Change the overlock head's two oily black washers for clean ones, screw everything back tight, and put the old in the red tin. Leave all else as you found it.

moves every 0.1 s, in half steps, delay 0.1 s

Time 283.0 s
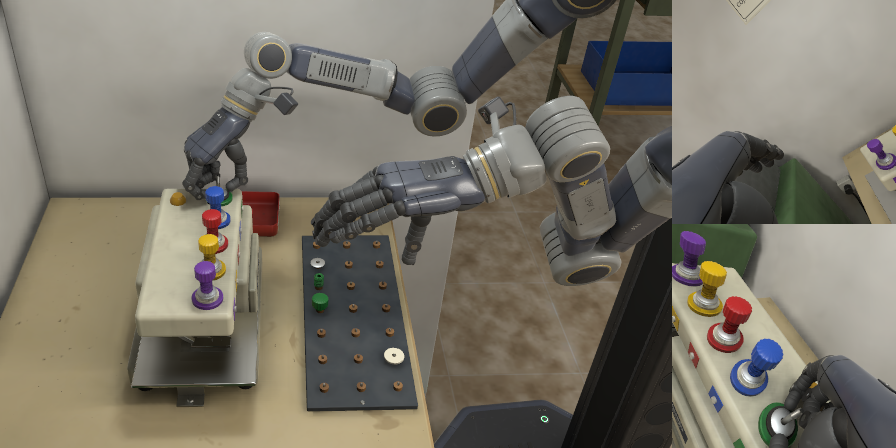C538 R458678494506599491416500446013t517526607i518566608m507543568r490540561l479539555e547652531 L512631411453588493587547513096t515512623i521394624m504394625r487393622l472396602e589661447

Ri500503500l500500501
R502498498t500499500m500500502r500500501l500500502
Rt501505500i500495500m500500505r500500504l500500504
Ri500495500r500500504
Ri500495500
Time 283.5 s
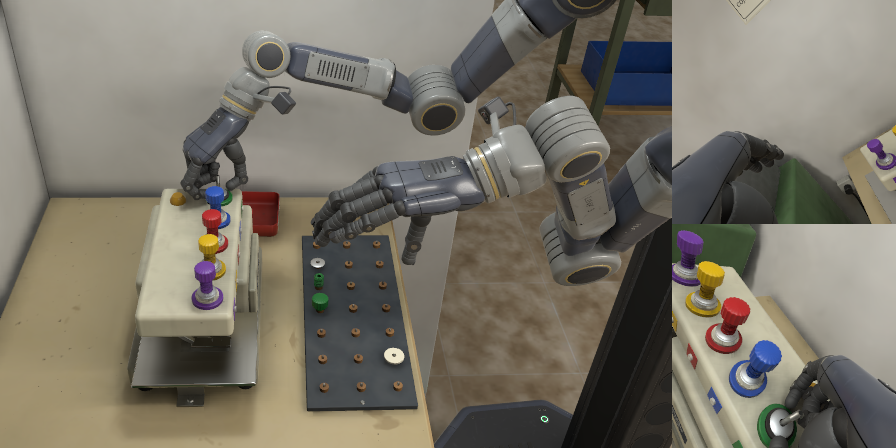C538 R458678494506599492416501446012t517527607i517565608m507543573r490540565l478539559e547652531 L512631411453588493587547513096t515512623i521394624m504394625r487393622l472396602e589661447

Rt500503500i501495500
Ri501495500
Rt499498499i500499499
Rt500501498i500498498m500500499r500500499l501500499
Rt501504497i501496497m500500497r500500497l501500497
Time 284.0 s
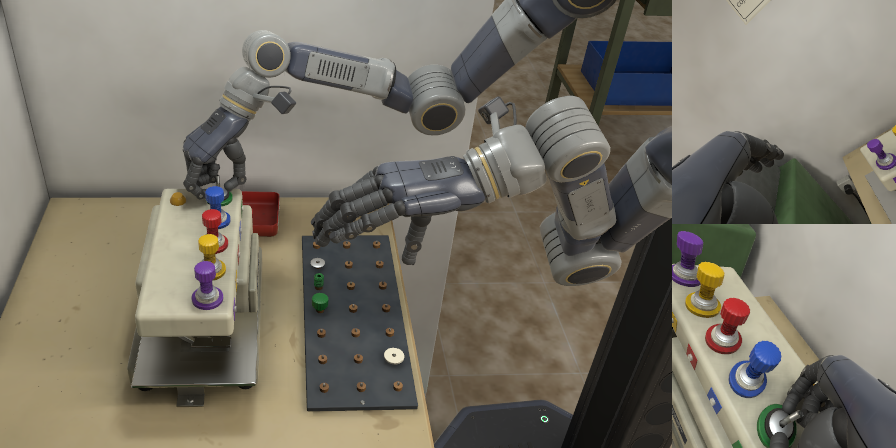C538 R458678494506599492416501446010t517527606i518562608m507543574r490540566l479539559e547652531 L512631411453588493587547513096t515512623i521394624m504394625r487393622l472396602e589661447

Rt501505498i501495498
Rt500506498i501493497m500500497r500500497
Ri501492497m500500497r500500497l500500498
Rm500500497l500500498
Rm500500497r500500497l500500498
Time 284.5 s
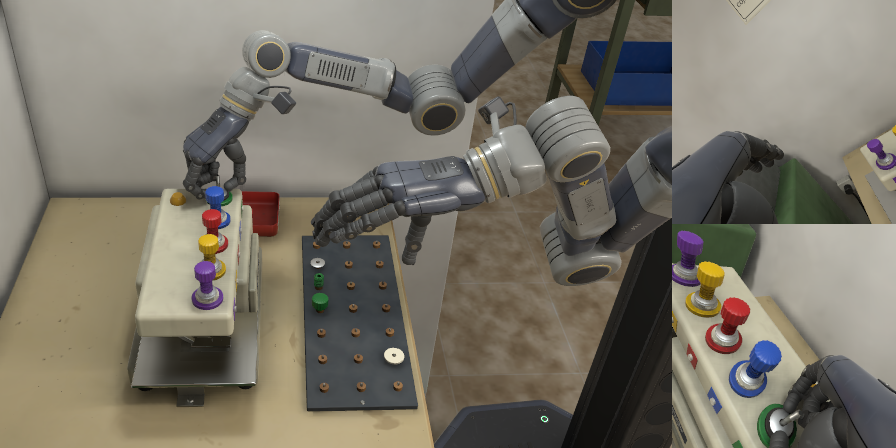C538 R458678494506599492416501446009t518529607i518563608m507543569r490540561l479540556e547652531 L512631411453588493587547513096t515512623i521394624m504394625r487393622l472396602e589661447

Rm500500497r500500497l501501498
hold
R502500500m500500497r500501498l500501498
R502502500
hold
Rm500501498r499501499l500501498
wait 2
R502492500r500501499
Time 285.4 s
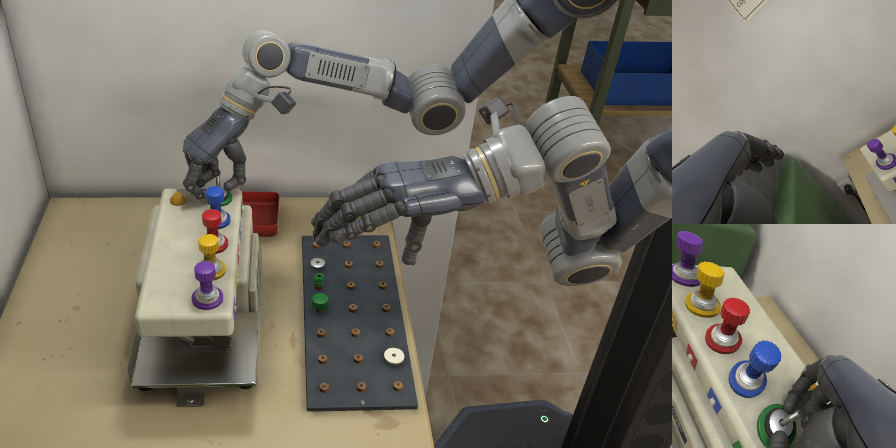C538 R458678494506599492416500446010t518529607i518563608m507544563r490541557l478541551e547652531 L512631411453588493587547513096t515512623i521394624m504394625r487393622l472396602e589661447

R502482500
R502472500
R502466500
R502464500
R502466500
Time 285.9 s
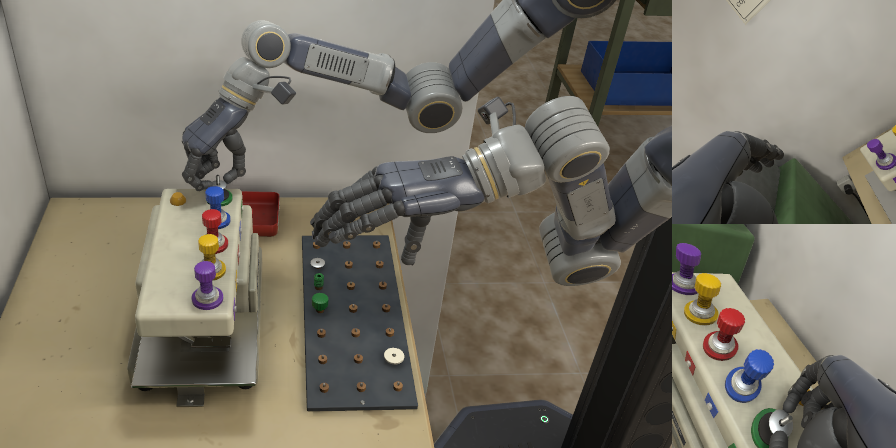C538 R458672494506599492416500446010t518529607i518563608m507545563r490542556l478542551e545650531 L512631411453588493587547513096t515512623i521394624m504394625r487393622l472396602e589661447

R502466500
R504464500
R512466505
R523470512
R542476523
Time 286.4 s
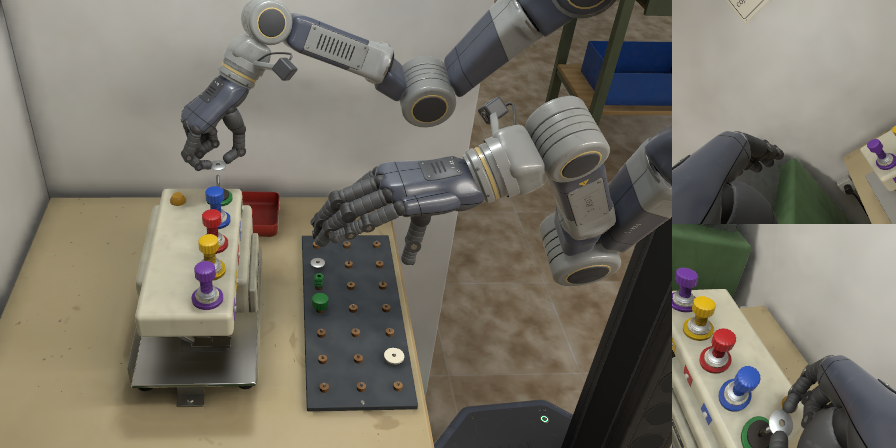C538 R459664494506599492416501446010t518529607i518563608m507545563r490542556l478542551e543648531 L512631411453588493587547513096t515512623i521394624m504394625r487393622l472396602e589661447

R558484532
R573492541
R582498548
R586506550
R584516548
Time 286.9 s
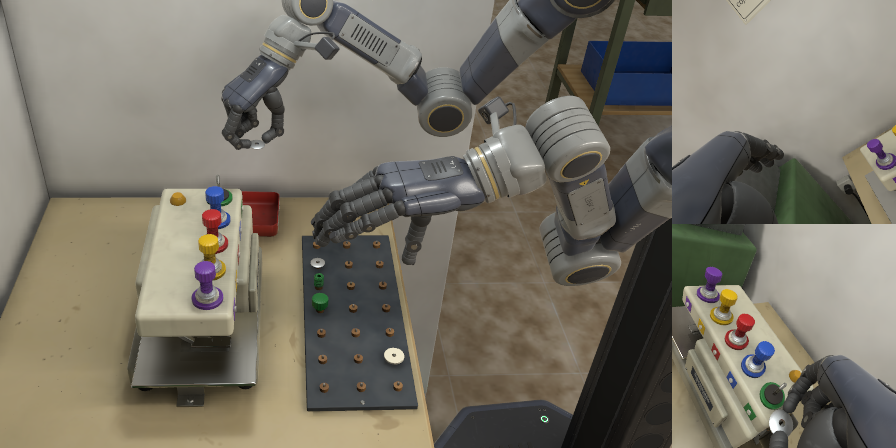C538 R475660504505599492416500446010t518529607i518563608m507545563r490542556l478542551e553656535 L512631411453588493587547513096t515512623i521394624m504394625r487393622l472396602e589661447

R575532545
R567550537
R552572528
R538586521500500500500
R525594514
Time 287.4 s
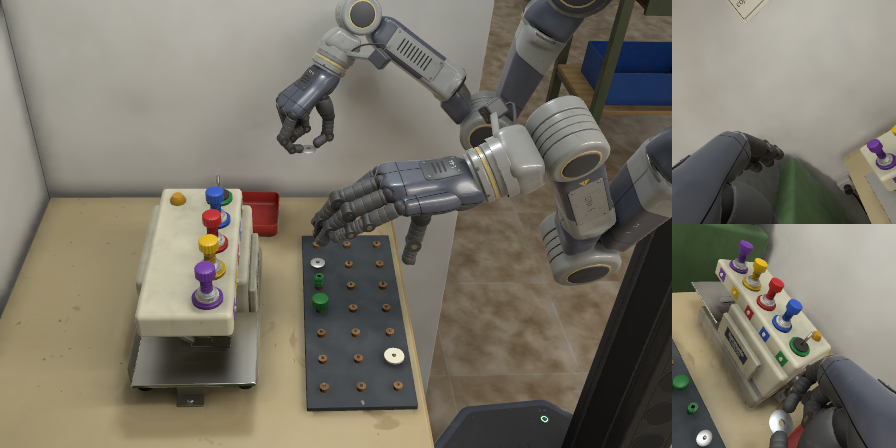C538 R494672516506599491416500446010t518529607i518563608m507545563r490542556l478542551e574666533 L512631411453588493587547513096t515512623i521394624m504394625r487393622l472396602e589661447

R517598507
R508600503t498505497m500501500r500501499
R504598502
R502592500
R502582498500500502500
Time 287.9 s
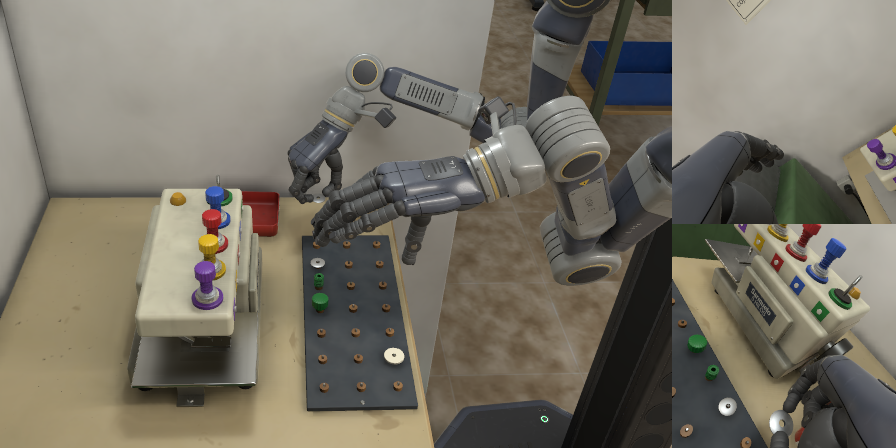C538 R498699518506599491416500446010t517529607i518563608m507545563r490543556l478542551e588669528 L512631411453588493587547513096t515512623i521394624m504394625r487393622l472396602e589661447

R502568498
R502554500
R502538500
R502524500
R502510500
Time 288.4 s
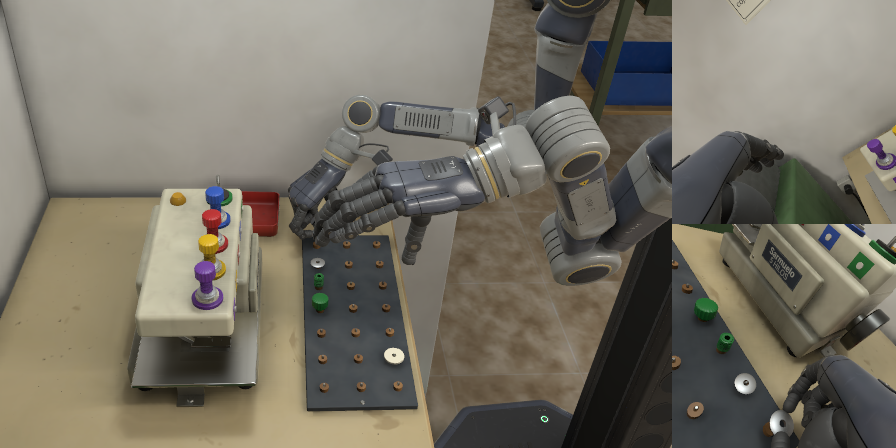C538 R498718518505599491416500446010t516529607i518563608m507545563r490543556l478542551e591669526 L512631411453588493587547513096t515512623i521394624m504394625r487393622l472396602e589661447

hold
R502498498
hold
hold
hold
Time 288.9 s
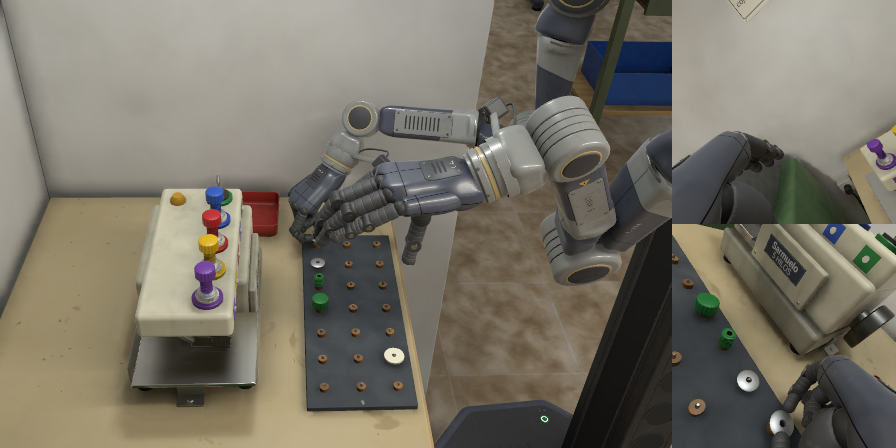C538 R498719518505599491416500446010t516529607i518563608m507545563r490543556l478542551e591669526 L512631411453588493587547513096t515512623i521394624m504394625r487393622l472396602e589661447

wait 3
R502502500
R502506498500498500500
R502510498
R502510498t501505497
R502506500
R502502500t501504498i501494498
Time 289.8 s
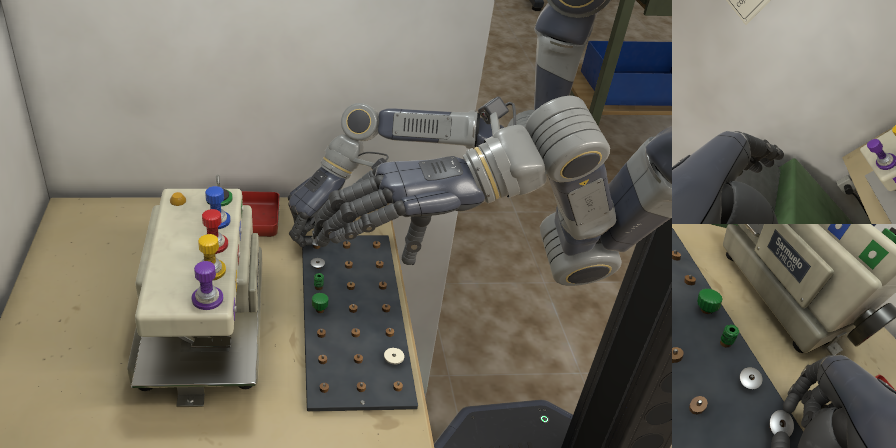C538 R498721518505599491416500445010t517529607i518563608m507545563r490543556l478542551e591669526 L512631411453588493587547513096t515512623i521394624m504394625r487393622l472396602e589661447

R502500500t499501499i500498499
Rt499499500i500501500
Rt499498500i500502500
Rt499496500i500504500
Rt500496500i499506500m500499503r500498502l500499502
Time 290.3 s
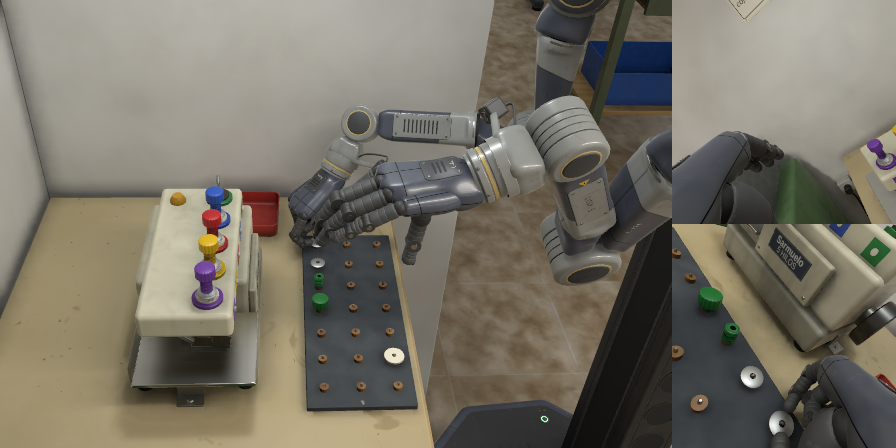C538 R498722518505599491416500445012t516527607i518564608m507545563r490543556l478542551e591669526 L512631411453588493587547513096t515512623i521394624m504394625r487393622l472396602e589661447

Ri499505499m500498507r500499503l500499503
Rt501499499m500498507r500498507l501498506
Rm500499507l500500504
Rm500500505l500499502
Rr500500502l500500502
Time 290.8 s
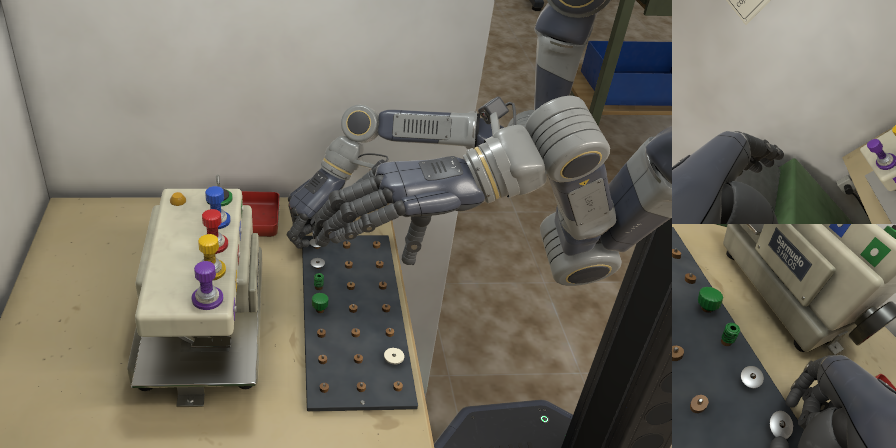C538 R498722518505599491416500445017t517524606i517570608m507543570r490541562l479540556e591669526 L512631411453588493587547513096t515512623i521394624m504394625r487393622l472396602e589661447

Rr500500502
Rm500500501r500500502
Rt500499500i500501500r500500502l500500502
R502490500r500500502
R502478500
R502464500t500499500
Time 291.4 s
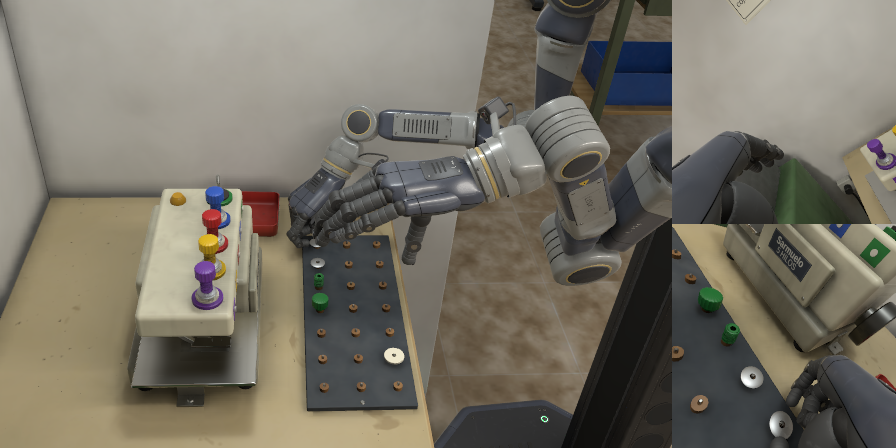C538 R498721518505599491416500445018t517524606i517571608m507543574r490540565l478540559e591669526 L512631411453588493587547513096t515512623i521394624m504394625r487393622l472396602e589661447

R502450498l501499501
R500434498
R500422500500500498500
R502410500
R502400500
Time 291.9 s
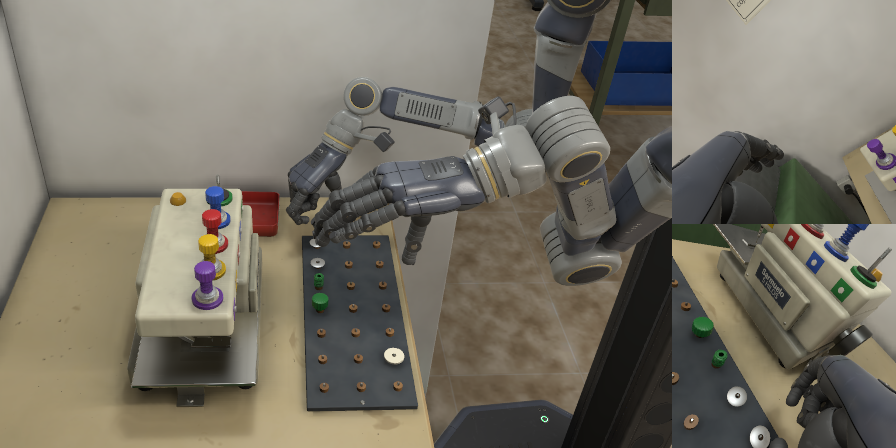C538 R498706518506599491416500445019t517523606i517571608m507543574r490540566l479539560e590669527 L512631411453588493587547513096t515512623i521394624m504394625r487393622l472396602e589661447

R498396498498500500500e462494525
R494396494498500498500
R485400491
R475404482
R462416475498500498500
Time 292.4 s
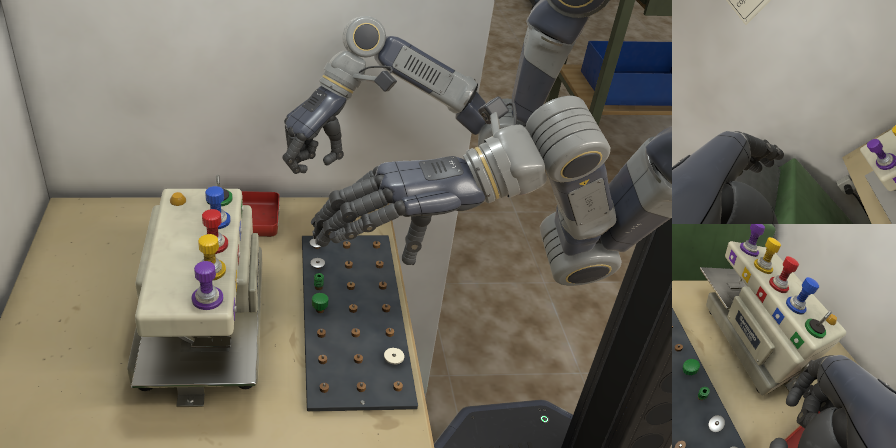C538 R496677517506599491416500445019t517523606i517571608m507543574r490540566l479539560e578667533 L512631411453588493587547513096t515512623i521394624m504394625r487393622l472396602e589661447

R448430468
R433452459
R424472451498500500500
R418486450
R416496450
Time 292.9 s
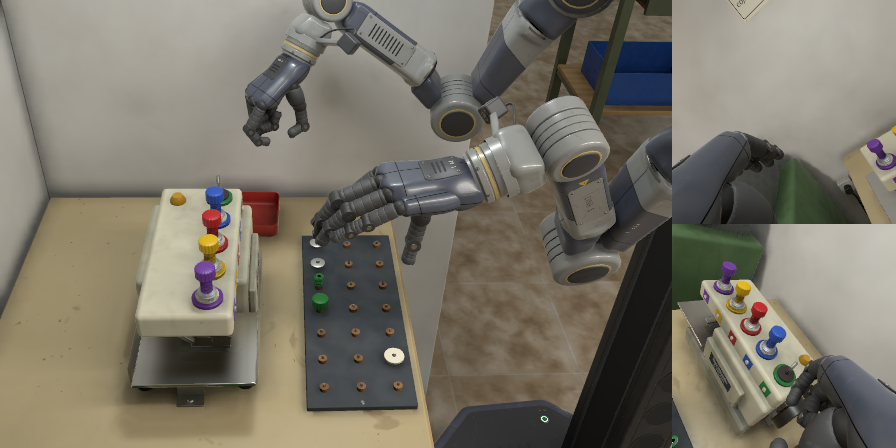C538 R477661505508599489416501445019t517523606i517571608m507543574r490540566l479539560e552655536 L512631411453588493587547513096t515512623i521394624m504394625r487393622l472396602e589661447

R424506453
R435514459
R452524471498502502500
R471532482
R487540491
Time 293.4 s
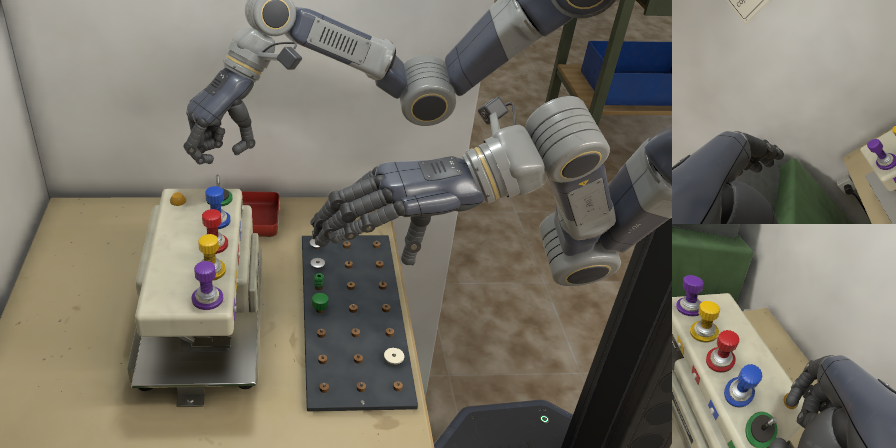C538 R460663495508599489416501445019t517523606i517571608m507543574r490540566l479539560e543648532 L512631411453588493587547513096t515512623i521394624m504394625r487393622l472396602e589661447

R498544498
R502536500
R504526500
R502512500
hold
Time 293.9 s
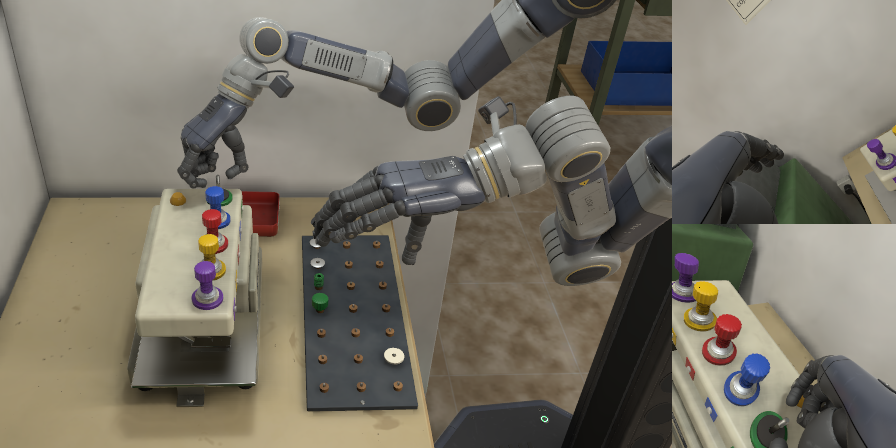C538 R458674494508599488416500446019t517523606i517571608m507543574r490540566l479539560e545651531 L512631411453588493587547513096t515512623i521394624m504394625r487393622l472396602e589661447

hold
hold
R504506502
R504514502
R504518500
R504516500
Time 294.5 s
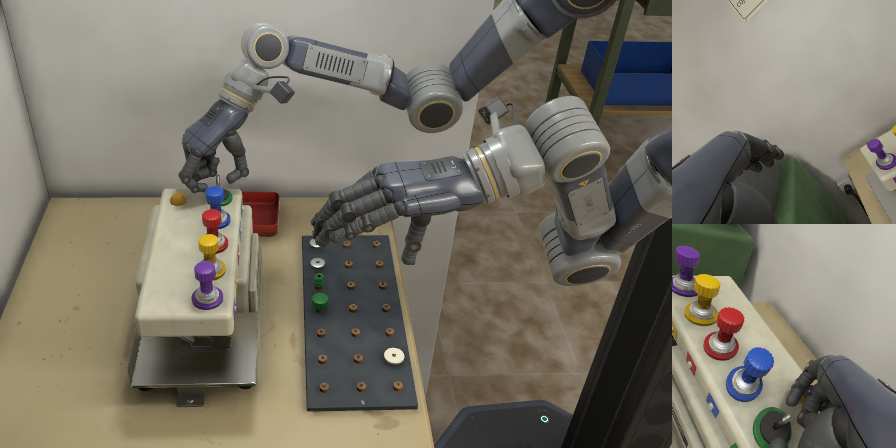C538 R458676494507599488416500446019t517523606i517571608m507543574r490540566l479539560e546651531 L512631411453588493587547513096t515512623i521394624m504394625r487393622l472396602e589661447

R502514500
R502510500
hold
R502500498
R502500500t500504500i500496500
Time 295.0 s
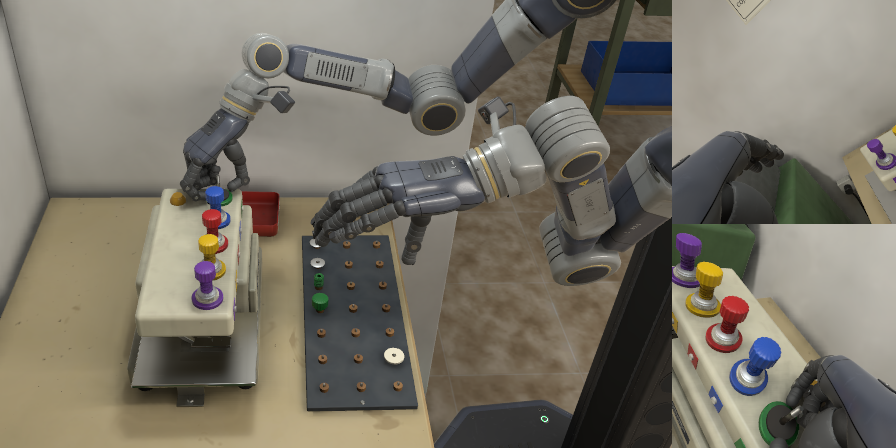C538 R458679494507599488416500446019t517523606i517571608m507543574r490540566l479539560e547652531 L512631411453588493587547513096t515512623i521394624m504394625r487393622l472396602e589661447

Rt501505500i501495500
hold
Ri501495500
Rt500499499i500498499l500500499
Rt499502499i500496498m500500498r500500497l500500498
